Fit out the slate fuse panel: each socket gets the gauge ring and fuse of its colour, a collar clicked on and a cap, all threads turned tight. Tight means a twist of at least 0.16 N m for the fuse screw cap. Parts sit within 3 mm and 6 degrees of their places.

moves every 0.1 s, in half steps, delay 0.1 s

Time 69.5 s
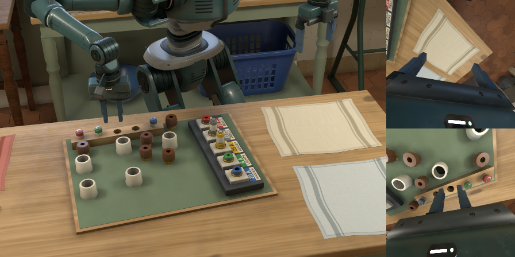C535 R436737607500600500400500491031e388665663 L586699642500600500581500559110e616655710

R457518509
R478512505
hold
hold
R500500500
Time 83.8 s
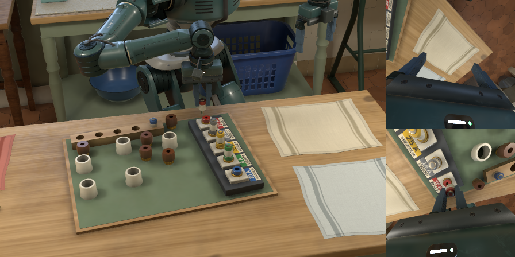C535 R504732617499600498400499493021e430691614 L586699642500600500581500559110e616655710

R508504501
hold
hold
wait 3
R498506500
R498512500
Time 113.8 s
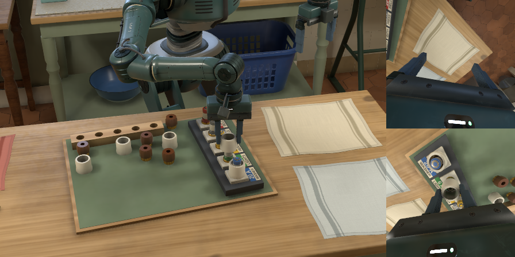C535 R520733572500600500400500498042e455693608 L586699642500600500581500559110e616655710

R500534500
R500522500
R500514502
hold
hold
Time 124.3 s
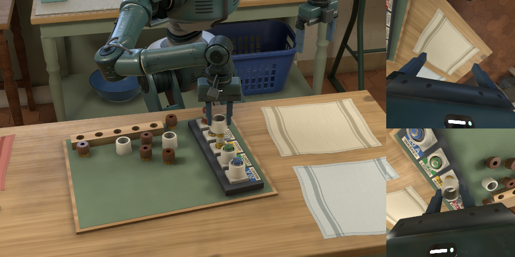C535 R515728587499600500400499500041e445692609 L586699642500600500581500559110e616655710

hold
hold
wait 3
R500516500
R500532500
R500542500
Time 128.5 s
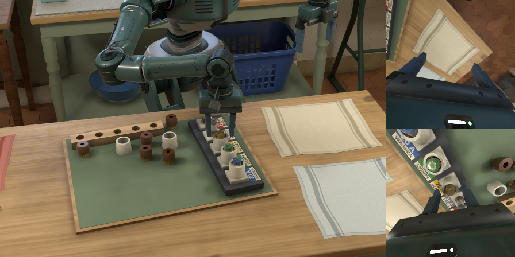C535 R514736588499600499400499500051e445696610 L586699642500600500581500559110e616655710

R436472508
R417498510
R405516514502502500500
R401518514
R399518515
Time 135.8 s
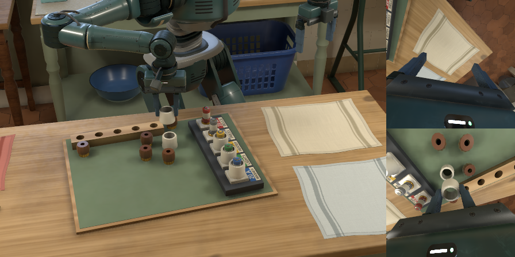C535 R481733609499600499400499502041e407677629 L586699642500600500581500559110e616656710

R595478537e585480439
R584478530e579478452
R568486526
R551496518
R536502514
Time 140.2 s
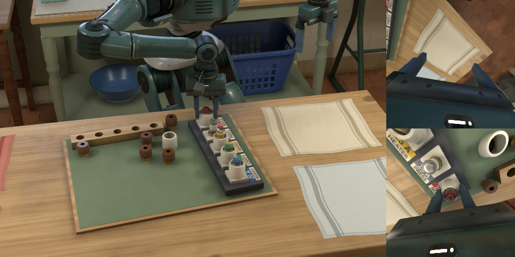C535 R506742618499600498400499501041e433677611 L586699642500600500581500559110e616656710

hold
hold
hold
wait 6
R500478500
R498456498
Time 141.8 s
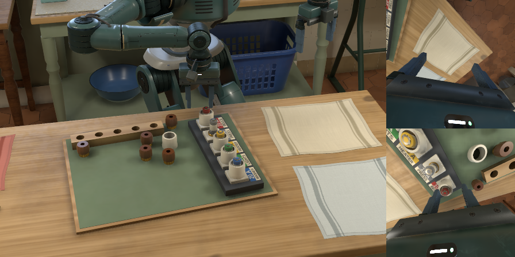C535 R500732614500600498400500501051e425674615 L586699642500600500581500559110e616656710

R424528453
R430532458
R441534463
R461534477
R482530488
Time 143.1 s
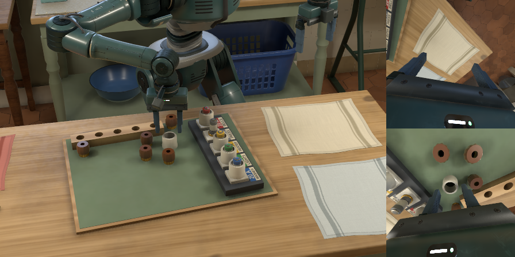C535 R479743602499600500400499502051e410678626 L586699642500600500581500559110e616656710

R502534502500500498500
R500540502
R500532500
R500520500
hold
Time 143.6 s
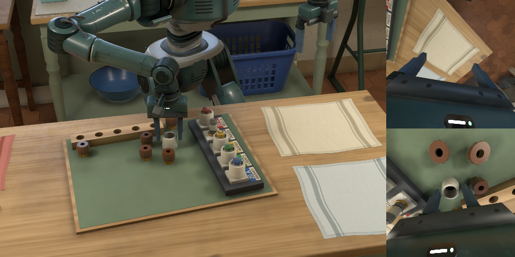C535 R480750602500600500400500502051e410680625 L586699642500600500581500559110e616656710

hold
R500500500500502500460
R500500500500502500460
R500500500500500500460
R500500500500500500490
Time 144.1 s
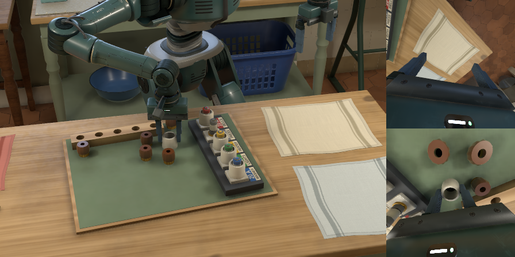C535 R480751602500600500400500503042e411680625 L586699642500600500581500559110e616656710

R500500500500500500490
R500500500500500500490
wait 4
R514482500
R530464500
R549448502e533486472
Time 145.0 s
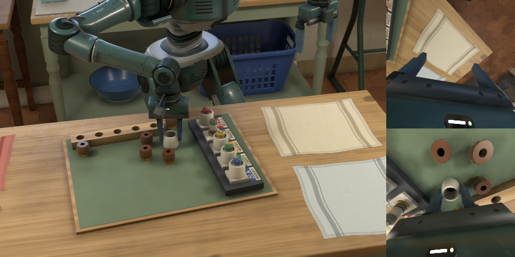C535 R481749602500600500400500503041e411680625 L586699642500600500581500559110e616656710

R561438503e546480466 Le500498502
R571430501e554476463
R575428501
R573430501
R567438502
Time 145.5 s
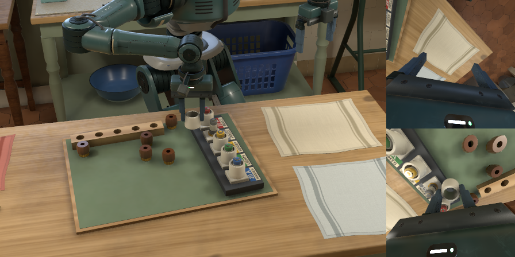C535 R500730602499600500400500503041e427674614 L586699642500600500581500559110e616655710

R559458503
R551480502
R532508500
R514526500
R502522500
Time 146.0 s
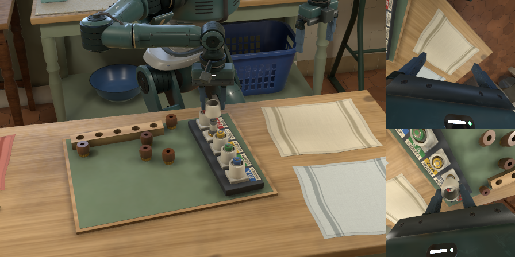C535 R511726603499600500400499503041e436671610 L586699642500600500581500559110e616655710

hold
hold
hold
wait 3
R498516502
R498532502
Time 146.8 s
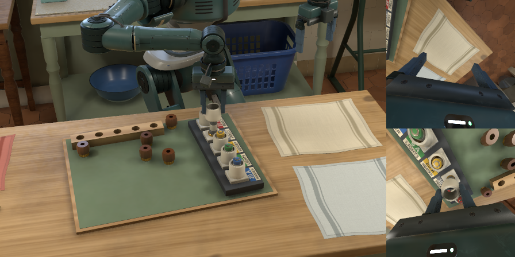C535 R511728603500600499400500503041e437672610 L586699642500600500581500559110e616655710

R498544502
R500544500
R500540500
R500532500
R500522500
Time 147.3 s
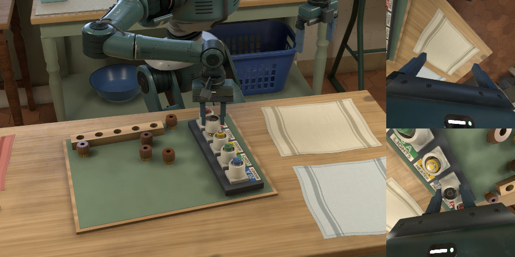C535 R511739603499600500400499503041e437676610 L586699642500600500581500559110e616655710

R500514500
hold
hold
hold
R500506500
R500510500
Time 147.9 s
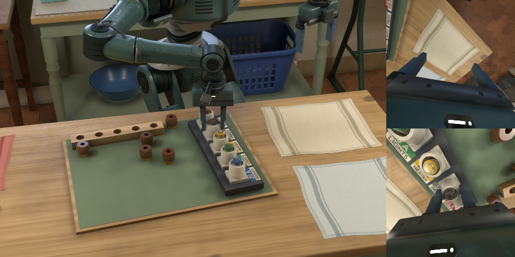C535 R511741603500600499400500503041e437678610 L586699642500600500581500559110e616655710

R500514500500500502500
R498518500
R498524500
R498526500e502502498
R498526500
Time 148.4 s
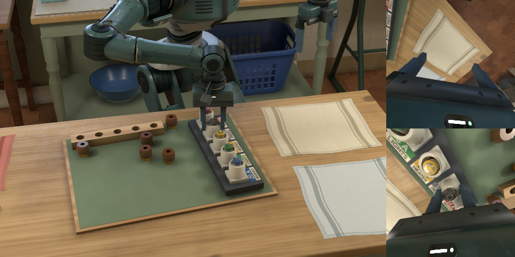C535 R511742603499600499400499503041e437678610 L586699642500600499581500559110e616655710

R498524502
R498516502
R498508502
R498502500
R498496500
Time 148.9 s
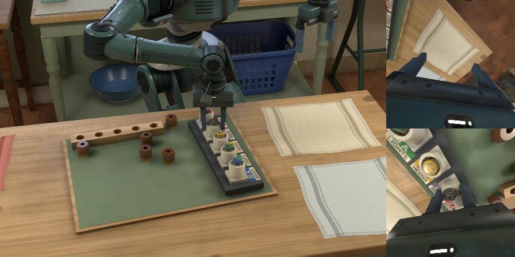C535 R511742603499600499400499503041e437677610 L586699642500600500581500559110e616656710

hold
hold
hold
R500500500500500500500
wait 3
R498500500500500500510
hold
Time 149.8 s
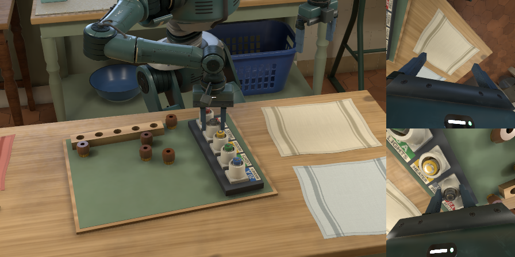C535 R511742603500600499400500503041e437677610 L586699642500600500581500559110e616655710

hold
hold
hold
hold
R500476500
R498454502502498500493
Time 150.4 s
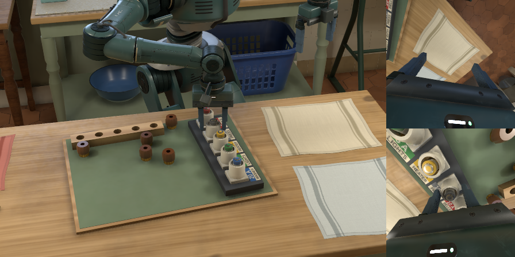C535 R510742603499600499400499503051e437677610 L586699642500600500581500559110e616655710

R485442512502488500500
R469448524500472502500
R454466534500448500500
R445490541500428500500
R443502541500420500500
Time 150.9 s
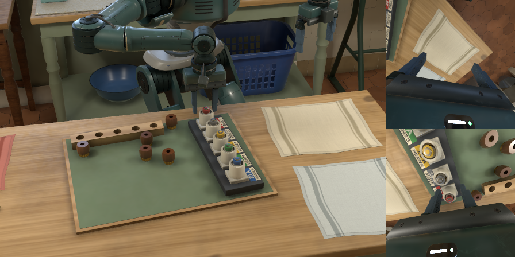C535 R503730609500600500403500476044e430674612 L586699642500600500581500559110e616655710

R447504541502418502500
R447504541502416502500
R448506539500416500500
R446510539500418500500
R446516539500424502500
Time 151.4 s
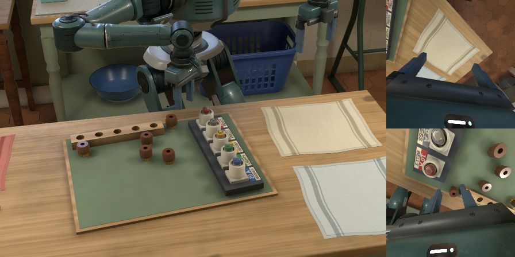C535 R489732619499600499446499416044e416676621 L586699642500600500581500559110e616655710

R454530534502446502500
R467544526502470500500
R482548514
R495542505500496500500
R500524500
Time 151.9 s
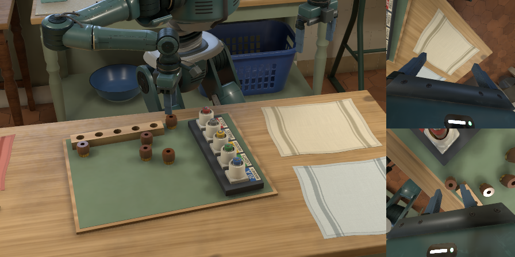C535 R480741626499600500478499402044e406679629 L586699642500600500581500559110e616655710

R500508500
hold
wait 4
R500516500500502500500
R500532498
R500538500500502498500
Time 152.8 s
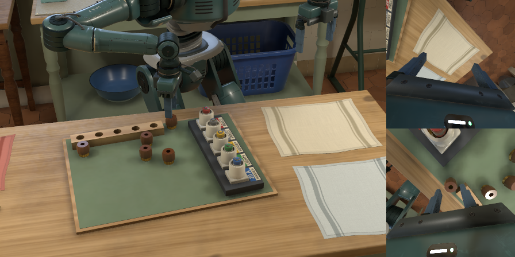C535 R480744626499600500478499402044e407679628 L586699642500600500581500559110e616655710

R500532500
R500518500
R500506500
hold
R500500500500500500460
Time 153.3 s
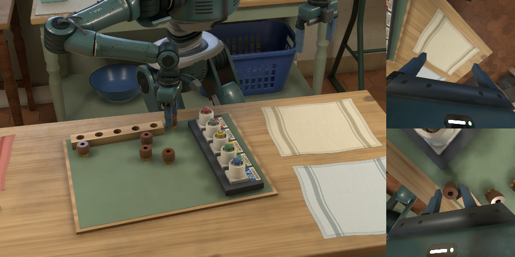C535 R480751625499600499477499403044e407681628 L586699642500600500581500559110e616655710

R500500500500500500460
R500500500500500500460
hold
hold
hold
R510482497500494500500
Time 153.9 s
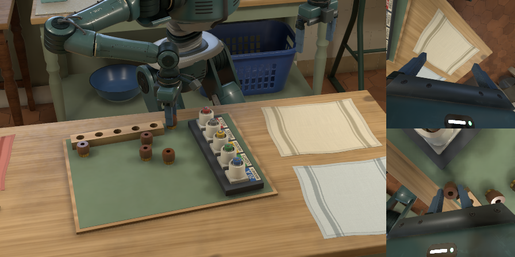C535 R480751625499600499477499403035e407681628 L586699642500600500581500559110e616655710

R523460493500482500500
R541444489500458502500e536482467 Le500502500
R555436485500432502500
R560432480500418500500
R558434483502414500500
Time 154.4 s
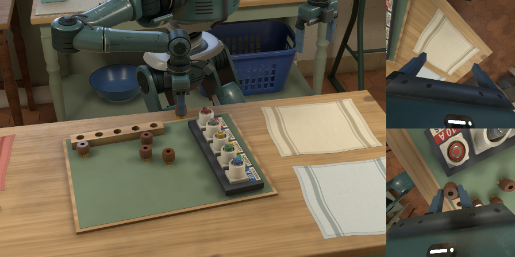C535 R489738623499600499514499401035e414678622 L586699642500600500581500559110e616656710

R557438485500418500500
R555444485500424500500
R551458486500436500500
R543476487500450500500e542484481
R527506493500472500500e529492488
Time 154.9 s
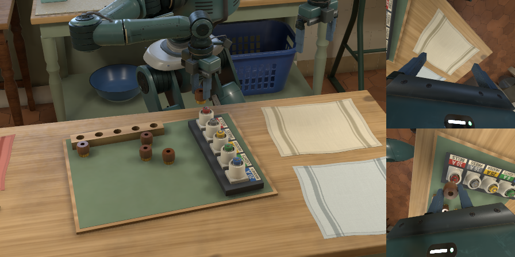C535 R504724619498600499575501434035e431672612 L586699642500600500581500559110e616656710

R514526496
R504522500
R500508500
hold
hold
hold
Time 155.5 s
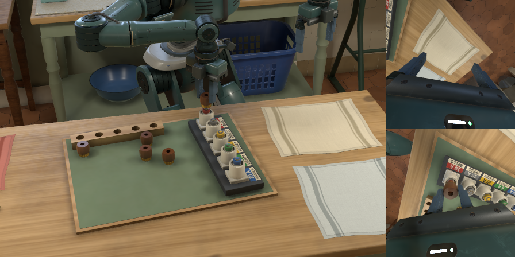C535 R506727618498600499578501437035e433672612 L586699642500600500581500559110e616656710

hold
hold
R500506500
R500514500
R500516500500498500500
R500512500
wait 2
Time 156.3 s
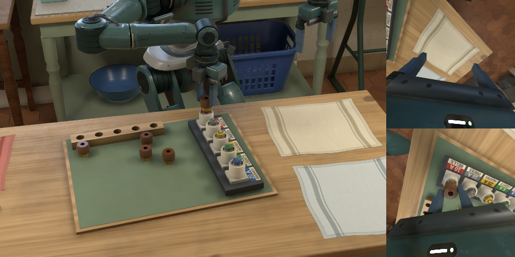C535 R506730618498600499578501438035e433673612 L586699642500600500581500559110e616656710

hold
R500506500
R500514500
R500516500
R500514500
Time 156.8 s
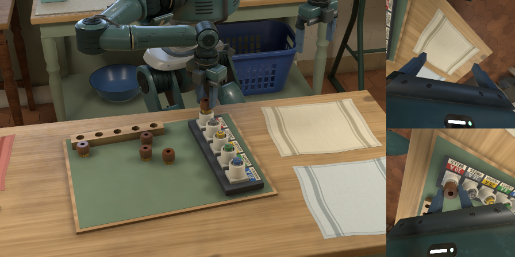C535 R506732618498600499578501438035e433674612 L586699642500600500581500559110e616656710

hold
hold
hold
R500504500500518500500
R500504500500540500500
R500504500500570500500
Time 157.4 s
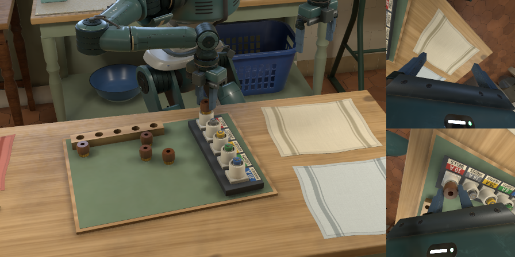C535 R506733618498600499573501431035e433675612 L586699642500600500581500559110e616656710

R500504500500592500500
R500504500500602500500e498498500
R500504500498606500500
R500506500498608500500
R500504500500606500500e502498502
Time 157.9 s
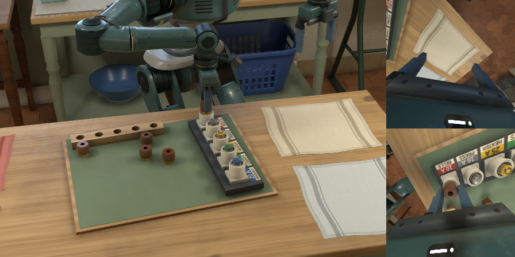C535 R506733618499600500506500400035e432674612 L586699642500600500581500559110e616655710

R500504500500606500500
R500504500500606502500
R500506500500606502500
R500506500500608500500
R500506500498608500500e504494500
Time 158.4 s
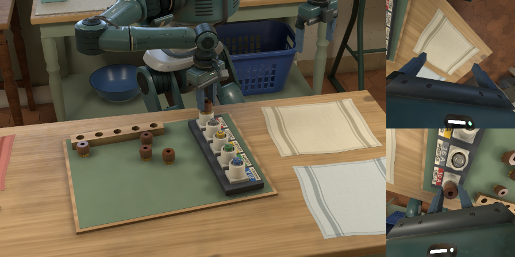C535 R506733618499600500422499437035e432675612 L586698642500600500581500559110e616656710

R500506500500606502500
R500506500500608502500
R500506500500606502500
R500506500500606502500
R500506500500604502500
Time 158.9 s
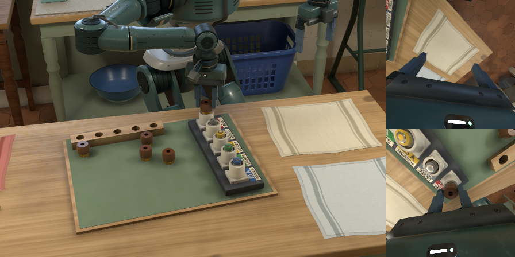C535 R506733618500600499404500528035e432674612 L586699642500600500581500559110e616656710

R500504500500586502500
R500504500500564502500e504494500
R500504500500536500500
hold
hold
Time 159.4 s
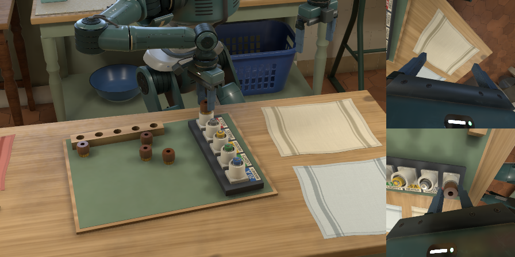C535 R506734618500600499442501581035e432674612 L586699642500600500581500559110e616656710

hold
R500500500
hold
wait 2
R500502500500492500510
R500504500500476502509
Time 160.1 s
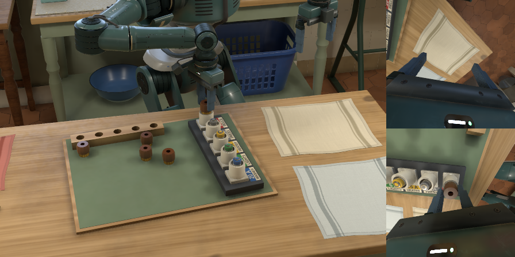C535 R506734618500600499441501581038e432674612 L586699642500600500581500559110e616656710

R500504500500444502500
R502502500500414500500
R500500500502398500500
R500500500502394500500e498498500
R500500500500394500500
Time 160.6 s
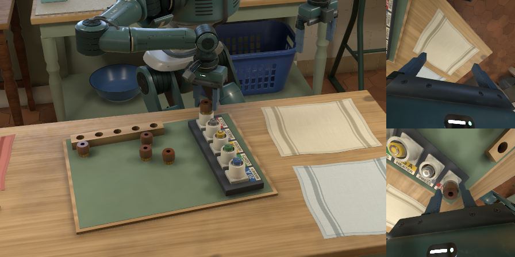C535 R506734618499600500402499520044e432675612 L586699642500600500581500559110e616656710

R500500500500392500500
R500500500500394500500
R500500500500396500500e500496500
R500500500500394500500
R500500500500394500500
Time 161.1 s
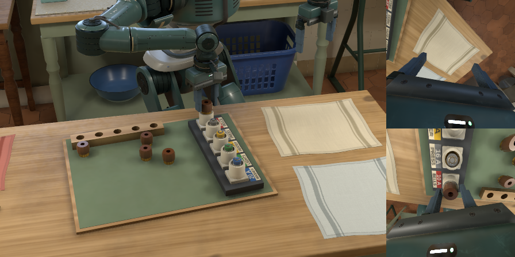C535 R506734618499600499422498438044e433675612 L586699642500600500581500559110e616656710

R500500500502392500500
R498500500502394500500
R500500500500394500500e500494500
R500500500500394498500
R500500500500394500500
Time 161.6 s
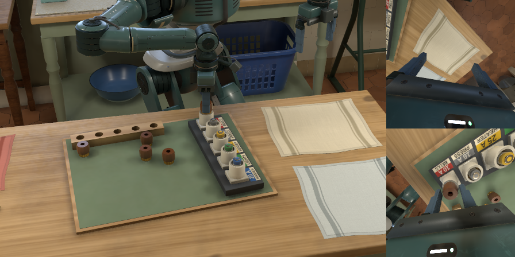C535 R506734618499600499507499400044e433675612 L586699642500600500581500559110e616656710

R500500500500394500500
R500500500500392500500
R500500500502394500500e498500500
R500500500500394500500
R500500500500392500500
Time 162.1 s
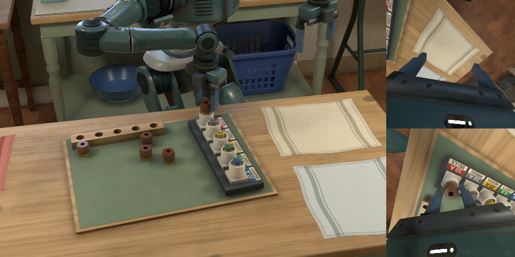C535 R506734618499600499591501458044e432675612 L586699642500600500581500559110e616656710

R500502500500394500500
R500500498500394500500e498498500
R500500500500394500500
R500500500500394500500
R500502500500394500500
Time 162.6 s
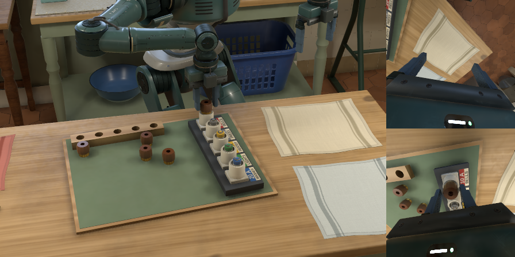C535 R506734618499600499591501542044e432675612 L586699642500600500581500559110e616656710

R500500500500398500500e498498500
R500500500500418500500
R500500500500442500500
R500500500500470502500
hold
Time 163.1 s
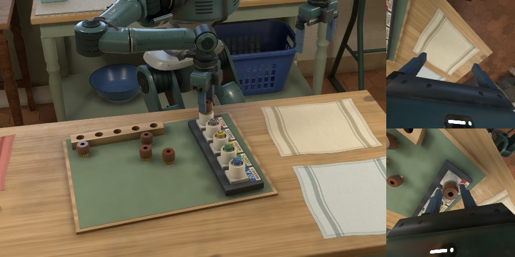C535 R506734618500600499540501592044e432676612 L586699642500600500581500559110e616656710

R500500500500498500500
R500500500
hold
R500500500500502500460
R500500500500502500460
R500500500500500500460
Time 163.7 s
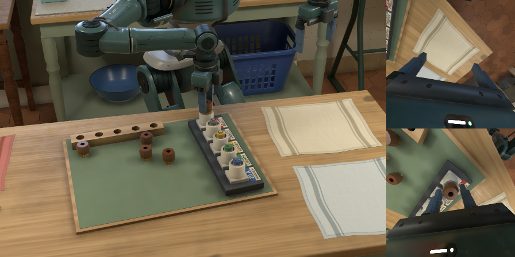C535 R506734618499600499538502592044e432676612 L586699642500600500581500559110e616656710

hold
hold
hold
R500500500500500500460
hold
R500500500500504500500
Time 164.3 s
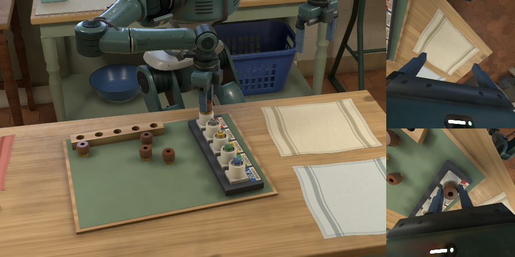C535 R506734618499600499538501592035e432676612 L586699642500600500581500559110e616656710

R500500500500518500500
R500500500500538500500
R500500500500570500500
R500500500500598500500
R500500498500610500500
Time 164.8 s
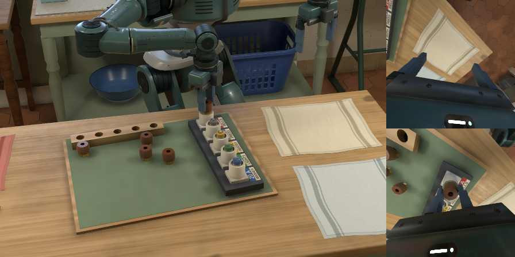C535 R506734618499600499570502572035e432676612 L586699642500600500581500559110e616656710

R500500498500612500500e500498500
R500500498500612500500
R500500498500612500500
R500500500500614500500e502496500 Le498500500
R500500500500612502500
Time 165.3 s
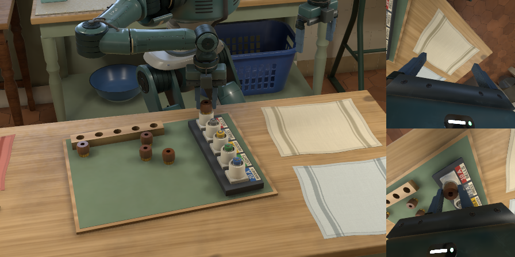C535 R506734618499600499599501488035e432677612 L586699642500600500581500559110e616655710

R500500500500612502500
R500500500500614502500
R500500500500614502500
R500500500500612502500e502492500
R500500500500614502500
